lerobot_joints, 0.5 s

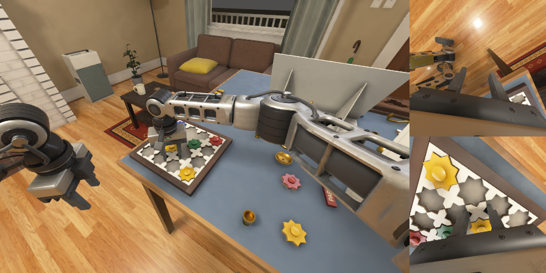R joints 79 1 -90 61 80 -85 59, 500 31 23, 0 0 -100, -4 100 0, 40. L joints 75 61 -78 124 -97 93 150, 360 229 83, 0 0 -100, 100 -4 0, 50. Torso joints 364. Base. Camera 122 -15 444, 73 -13 -67, -18 -98 0
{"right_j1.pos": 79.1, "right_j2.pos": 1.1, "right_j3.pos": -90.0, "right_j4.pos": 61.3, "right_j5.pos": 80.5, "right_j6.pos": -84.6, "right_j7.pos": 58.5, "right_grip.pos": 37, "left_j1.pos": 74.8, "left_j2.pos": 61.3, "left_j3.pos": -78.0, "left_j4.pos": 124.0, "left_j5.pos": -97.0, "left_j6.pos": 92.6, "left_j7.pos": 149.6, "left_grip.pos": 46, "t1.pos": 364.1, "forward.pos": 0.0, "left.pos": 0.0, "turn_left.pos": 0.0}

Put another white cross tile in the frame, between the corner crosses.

{"right_j1.pos": 79.2, "right_j2.pos": 1.2, "right_j3.pos": -89.9, "right_j4.pos": 61.5, "right_j5.pos": 80.5, "right_j6.pos": -84.8, "right_j7.pos": 58.6, "right_grip.pos": 46, "left_j1.pos": 74.8, "left_j2.pos": 61.3, "left_j3.pos": -78.0, "left_j4.pos": 124.0, "left_j5.pos": -97.0, "left_j6.pos": 92.7, "left_j7.pos": 149.6, "left_grip.pos": 46, "t1.pos": 364.0, "forward.pos": 0.0, "left.pos": 0.0, "turn_left.pos": 0.0}
